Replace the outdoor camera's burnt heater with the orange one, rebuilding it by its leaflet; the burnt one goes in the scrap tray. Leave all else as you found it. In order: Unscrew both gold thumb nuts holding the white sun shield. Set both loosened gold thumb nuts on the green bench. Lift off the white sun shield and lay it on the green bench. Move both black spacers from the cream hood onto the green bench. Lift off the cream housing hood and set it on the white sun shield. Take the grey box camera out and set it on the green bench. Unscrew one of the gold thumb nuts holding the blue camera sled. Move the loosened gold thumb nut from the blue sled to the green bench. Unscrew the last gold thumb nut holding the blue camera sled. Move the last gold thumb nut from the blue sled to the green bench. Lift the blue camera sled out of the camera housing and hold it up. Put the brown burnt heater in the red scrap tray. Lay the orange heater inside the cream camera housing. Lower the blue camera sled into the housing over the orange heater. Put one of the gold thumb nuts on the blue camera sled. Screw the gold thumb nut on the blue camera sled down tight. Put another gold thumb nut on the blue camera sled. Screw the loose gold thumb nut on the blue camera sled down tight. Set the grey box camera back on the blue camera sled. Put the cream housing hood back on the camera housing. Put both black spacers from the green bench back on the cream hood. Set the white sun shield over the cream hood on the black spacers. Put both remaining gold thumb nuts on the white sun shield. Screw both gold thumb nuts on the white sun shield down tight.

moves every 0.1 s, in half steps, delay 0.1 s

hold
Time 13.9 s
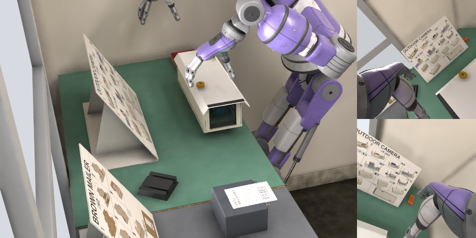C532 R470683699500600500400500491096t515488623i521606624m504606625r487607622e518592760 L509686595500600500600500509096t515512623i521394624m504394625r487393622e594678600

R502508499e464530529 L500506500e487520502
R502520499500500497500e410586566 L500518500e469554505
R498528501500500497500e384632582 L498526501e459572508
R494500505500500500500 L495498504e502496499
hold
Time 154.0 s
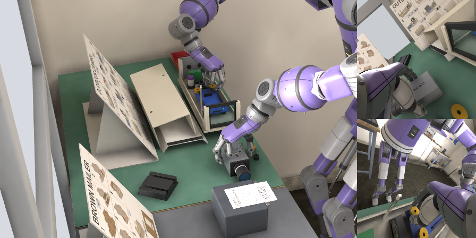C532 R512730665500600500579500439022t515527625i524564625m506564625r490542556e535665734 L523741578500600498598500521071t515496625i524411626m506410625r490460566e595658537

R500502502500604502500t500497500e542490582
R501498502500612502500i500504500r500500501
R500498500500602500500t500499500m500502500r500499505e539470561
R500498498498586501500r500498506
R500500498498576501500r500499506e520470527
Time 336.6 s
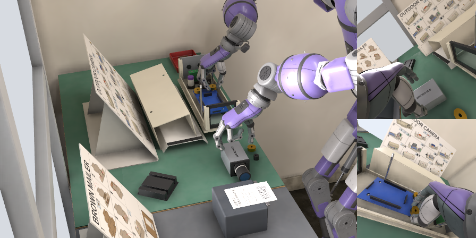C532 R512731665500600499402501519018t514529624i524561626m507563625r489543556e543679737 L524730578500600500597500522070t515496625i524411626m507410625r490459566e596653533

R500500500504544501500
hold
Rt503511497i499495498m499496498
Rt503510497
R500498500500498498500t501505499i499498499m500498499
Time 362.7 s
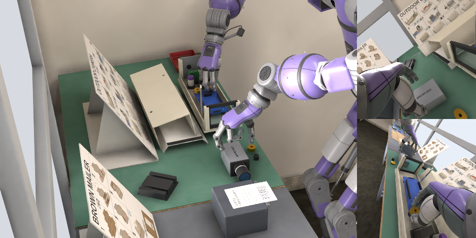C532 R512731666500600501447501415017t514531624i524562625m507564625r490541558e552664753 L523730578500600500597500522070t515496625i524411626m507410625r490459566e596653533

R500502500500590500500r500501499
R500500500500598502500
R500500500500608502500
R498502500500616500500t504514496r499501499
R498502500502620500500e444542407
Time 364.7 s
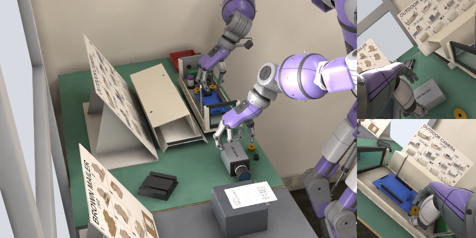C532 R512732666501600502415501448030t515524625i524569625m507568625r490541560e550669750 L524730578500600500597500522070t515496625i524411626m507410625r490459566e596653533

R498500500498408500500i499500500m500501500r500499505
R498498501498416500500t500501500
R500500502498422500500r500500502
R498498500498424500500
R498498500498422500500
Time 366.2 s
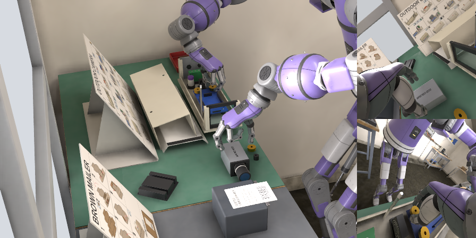C532 R512731665500600500581500441021t515528625i523564625m507564625r490540566e537671730 L523730578500600500597500522070t515496625i524411626m507410625r490459566e596653533

R500500500500496500500t501502499i500501500m499500500
Rt501512498i500498499m500498499r500500499
Rt502521494i499492497m500493497r500500497
Rt503528490i498487496m500488495
Rr500500497
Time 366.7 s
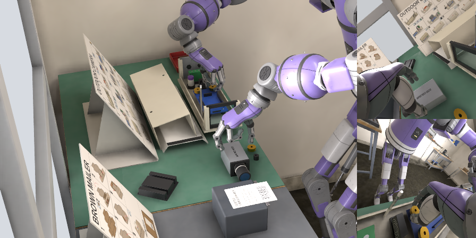C532 R512731666500600500582500442017t515531624i524564625m507563625r490540563e537671730 L523730578500600500597500522070t515496625i524411626m507410625r490459566e596653533

R502500499502502500500i498487496m499488495r500500497
R502500500502526500500e510492521
R502500500500556500500r500500497
R502500500500576500500
R502500500500582500500r500501497e538492564
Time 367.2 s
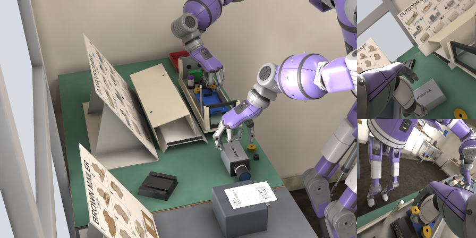C532 R512731666500600501559501419017t514531624i524563625m506562625r490540559e541670737 L523730578500600500597500522070t515496625i524411626m507410625r490459566e596653533

R502500500500584502500
R502500500498580501500
R502500500498582500500t505526490r500501499
R502500500500580500500e528480537
R500500500500580502500
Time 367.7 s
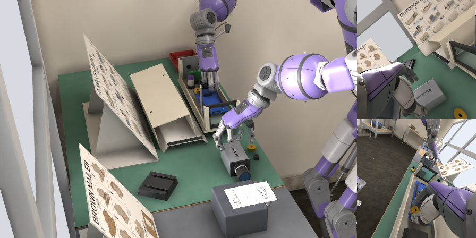C532 R512731666500600501490501401016t513531624i524563625m506563625r490542557e550666750 L524730578500600500597500522070t515496625i524411626m507410625r490459566e596653533

R502500500500578502500r500501499e522500521
R502500500500580500500
R500500500500582500500
R500500500500582502500t509525491m499487494r500501500
R500500500500582502500
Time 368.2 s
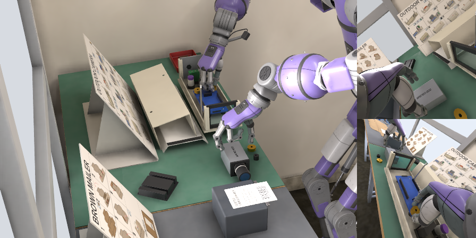C532 R512731666500600501428501431016t511532624i524563625m506563625r490543556e553669753 L524730578500600500597500522070t515496625i524411626m507410625r490459566e596653533

R500500500500584500500
R498500500500584500500
R498500500500582500500t512525491
R500500498500584500500
R501500496502570500500t515525491i497487496m501490496e463518440
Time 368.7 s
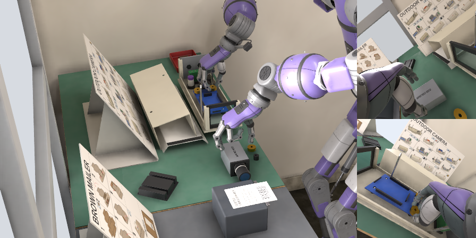C532 R512732665500600500400500503014t509533623i525563625m505562624r490543556e546678742 L524730578500600500597500522070t515496625i524411626m507410625r490459566e596653533

R500500500500480500500
hold
hold
Rt505524490i496486494m500489494
hold
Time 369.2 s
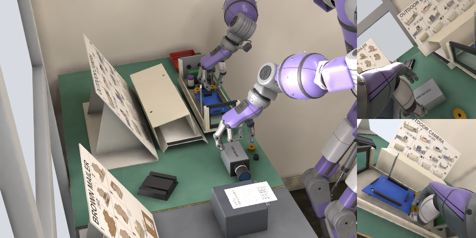C532 R512731666500600500401500488015t517532624i525563625m506562625r490543556e547675744 L524730578500600500597500522070t515496625i524411626m507410625r490459566e596653533

R499500498500508500500
R500500498500532500500
R500500498502558500500
R500500498502570500500
R500500498502562500500
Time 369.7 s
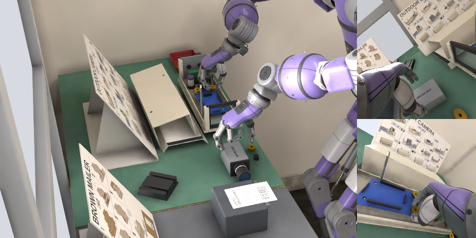C532 R512732666500600500402500521016t513532624i524563625m507563624r490543556e543680736 L523730578500600500597500522070t515496625i524411626m507410625r490459566e596653533

R500500498500538500500
hold
Rt513525491i498487496
R500500500
Rt514525491
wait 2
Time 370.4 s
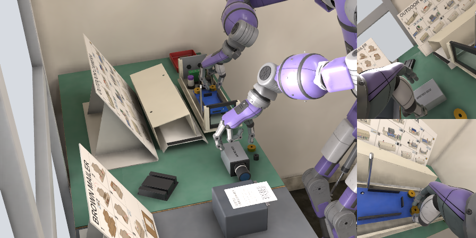C532 R512731666500600500407500537016t511532624i524563625m507563624r490543556e541682732 L524730578500600500597500522070t515496625i524411626m507410625r490459566e596653533

Rt515525490
Rt515524490m499488495
Rt507512497i499494498m499494498 L500510500
Rt499500500i499500500m500500501 L500528500
Rt500499500i500501500m500501500 L498542500
R498500500500500500500t500498500i500502500m500502500 L499546498
Rt501498500i500502500m500502499 L500542500
Rt501497500i500503500m500503500 L502532500t500501500i500499500
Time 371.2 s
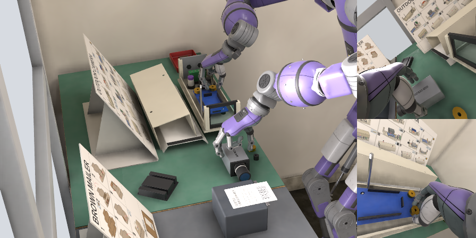C532 R512731665500600500407500536021t510530624i524565625m507565625r490543556e541682732 L523738578500600500597500522070t515496625i524411626m507410625r490459566e594658534

Rt503491500i500506500m500506500r500498504 L500520500t500496500i500504500m500505500
R498500500t504496500i500502500m500502500r500499505
R498488500t503495500i500504500m500504500r500499505 Lm500505500
R500468500498498500500t502492500i500508500m500508500r500499505 L500500500t500497500i500504500m500505500
R500440500496494499500t501490500i500511500m500511500r500499504 Lt500496500i500504500m500505500
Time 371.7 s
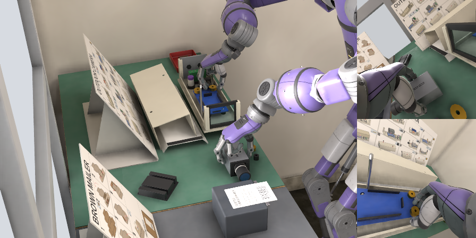C532 R512728665500600500407500536036t514521624i524572625m507572625r490542562e541681732 L523742578500600500597500522061t515492625i524415626m507416625r490459566e594659534

R500416502491490496500t501492500r500499504 Li500504500m500505500
R483400512485486492500 Lt500496500i500505500m499500500
R463404528481482492500e519442558 Lt500496500i500499500m500499500
R435424549481480492500 Lt500496500i500499500
R411460565481482492500 Lt500496500
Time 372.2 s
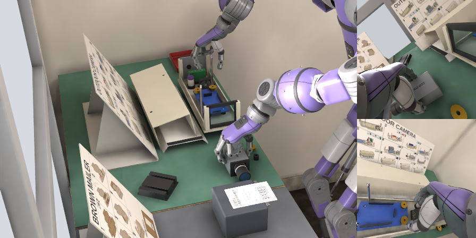C532 R507708669506599489403508525052t515513624i524580625m507581625r490541566e544669743 L523742578500600500597500522055t515487625i524418626m506417626r490459566e594659534

R399490573483484492500 L500498500t500496500
R392498577483484494500 L500492500t500494499i500504499m500504499r500500499
R394502576483484494500 L500484500t501482497i499510499m500511498r500500497e500486500
R392502577483484494500 L500478500t502471493i499516498m499516496
R392502575483484494500 L498470500t503470492i499516498m499516496r500500497
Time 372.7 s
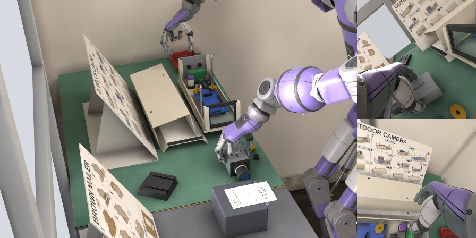C532 R481704687516596476402518508052t515513624i524580625m507581625r490541566e550667750 L524740578500600500597500522051t515484624i524418625m507418625r490459564e594657534

R392504575483484494500 L498466500t503468492i499517498m499517496r500500497
R402510559487486495500 L498468500
R416520534489488495500 Lt502469492r500500497
R431524513490490498500 L500494500
R452538505492492498500 Lr500499497
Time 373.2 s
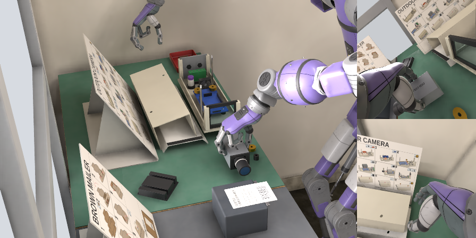C532 R455707701525590465403524491052t515513624i524580625m507581625r490541566e539667735 L523734578500600500597500522050t515484625i524419625m506419625r490459560e595655533

R477558501496494499500
R496556499499496498500
R502530500 Lt502468491r500499498
R500506498
hold
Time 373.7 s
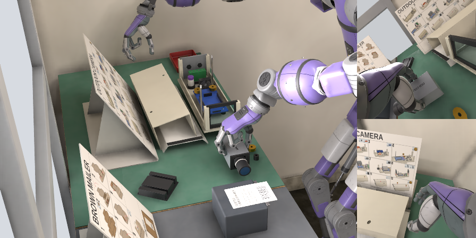C532 R452716701527589463404524488052t515513624i524580625m507581625r490541566e536669728 L523734578500600500597500522050t515484624i524419625m506419625r490458557e595655533

hold
hold
L500470500
L500442500
L500412500e520456492
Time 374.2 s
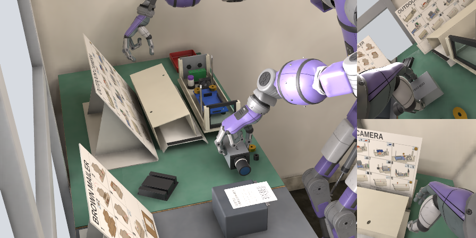C532 R452716701527589463404525488052t515513624i524580625m507581625r490541566e536670728 L523731578500600500597500522050t515484624i524419625m506419625r490458556e597653533

L501398502e517448498
L497390514e507448504
L494404534e489456512
L489438565498502500500e454466528
L482468594e423470548
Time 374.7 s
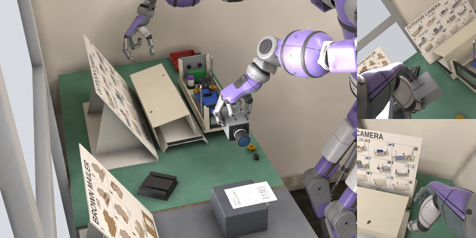C532 R452716701527589463404525488052t515513624i524580625m507581625r490541566e536670728 L523707583500600500597500522050t515484624i524419625m506419625r490458556e595641535

L481492608498500500500e407474565
L480496612
L482500613498500500500
L480500610498500500500e416492585
L480498610498500500500e423492593
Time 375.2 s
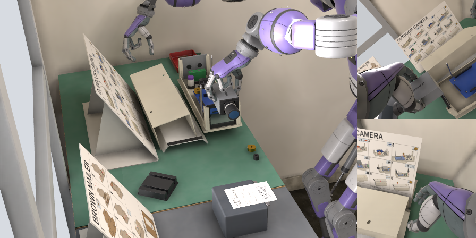C532 R452716701527589463404525488052t515513624i524580625m507581625r490541566e536670728 L518705610501600498598500522050t515484624i524419625m506419625r490458556e572637553

Re501496504 L480498610e433494595
L480498610e440500599
L481500607498500501500e448504599
L486530577e461518577
L489552547e474532549
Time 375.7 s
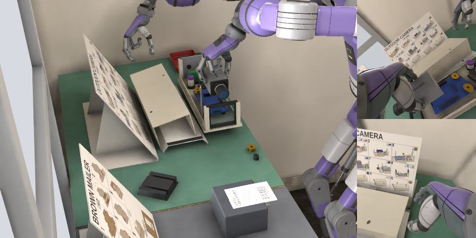C532 R452716701527589463404524488052t515513624i524580625m507581625r490541566e536669729 L512707640501600496597500522050t515484624i524419625m506419625r490458556e558638577

L490564516e484538525
L491558502e489538512
L493546496e495526505
L496534499
L498514500
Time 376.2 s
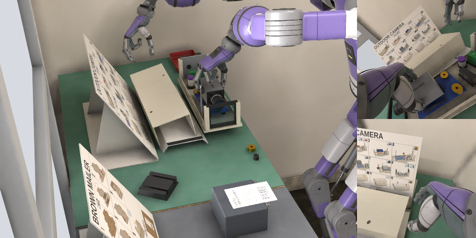C532 R452716701527589463404525488052t515513624i524580625m507581625r490541566e536668728 L510721642501600496597500522050t515484624i524419625m506419625r490458556e555646581

hold
hold
L500496500
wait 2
L500500502
L498504501499500498500
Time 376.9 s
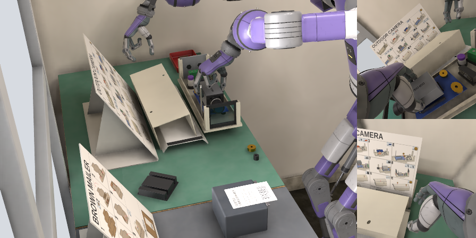C532 R452716701527589463404525488052t515513624i524580625m507581625r490541566e536669728 L510722642500600496598500522050t515484624i524419625m506419625r490458556e555647581

L498508501
L498510501
L500516500
L500498500
hold
